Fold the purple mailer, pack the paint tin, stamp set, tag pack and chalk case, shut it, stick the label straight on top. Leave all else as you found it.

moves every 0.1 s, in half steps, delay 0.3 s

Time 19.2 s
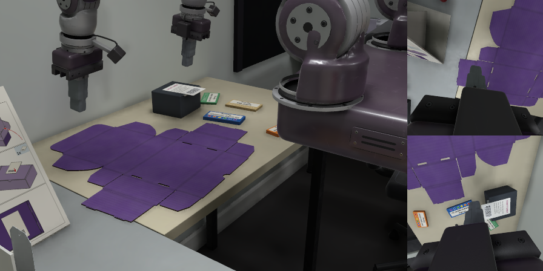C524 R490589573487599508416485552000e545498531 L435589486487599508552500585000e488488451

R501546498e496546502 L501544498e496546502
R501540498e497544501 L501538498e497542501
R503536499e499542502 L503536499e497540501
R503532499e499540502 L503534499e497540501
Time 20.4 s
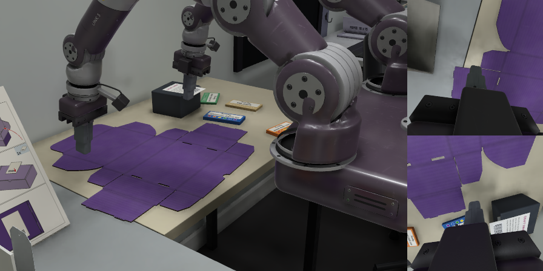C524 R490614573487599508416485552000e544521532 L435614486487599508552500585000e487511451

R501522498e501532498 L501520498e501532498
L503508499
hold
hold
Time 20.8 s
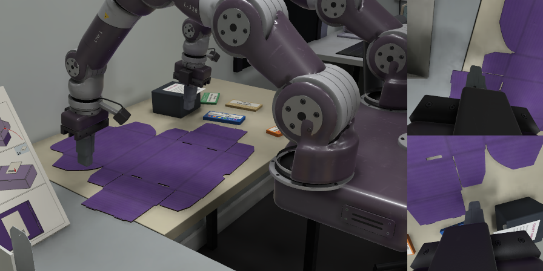C524 R490621574487599508416485552000e545528532 L435621486487599508552500585000e487519451

hold
hold
R501524498 L500526500
R500548496 L502550501
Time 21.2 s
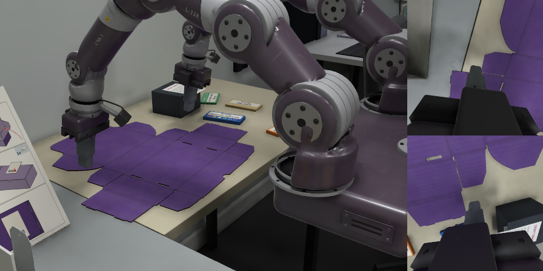C524 R490622573487599508416484552000e545530531 L435622486487599508552500585000e488521451

R498556496 L502558501
R499548497 L502550501
R503532499 L503534499
R503518499 L503518499
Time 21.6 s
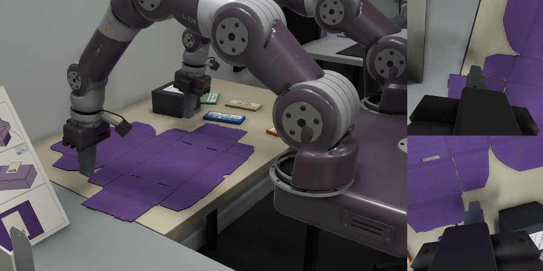C524 R490629573487599508416485552000e544533532 L435629486487599508552500585000e486524452

R503510499 L501510498
R501510498 L501510498
R501510498 L501510498
R501512498 L503510499
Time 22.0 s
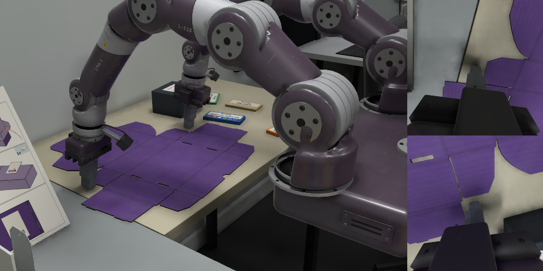C524 R489635573487599508416485552000e542538533 L435636486487599508552500585000e484530453

L503512499
hold
hold
R506506485 L516506500
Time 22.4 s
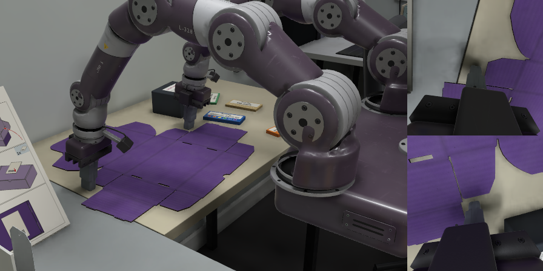C524 R489636573486599509416484552000e542539533 L435636486486599509552500585000e484531454

R515500474 L530502501499502497500
R532500468498504499500 L537502503499506497500
R549500470498508499500 L541502505501508498500
R564500477498510499500 L539502504501510498500
R569500480500512500500 L537502507500512500500
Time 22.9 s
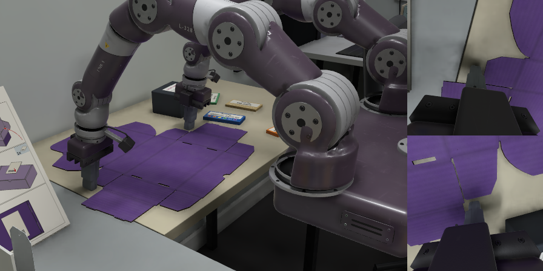C524 R491636570486599509416484552000e543535531 L437636486486599508553500585000e485528454

R561498482500512500500 L533502507500512500500
R550500485498510499500 L528502507500510500500
R530498492 L518502505501506498500
hold
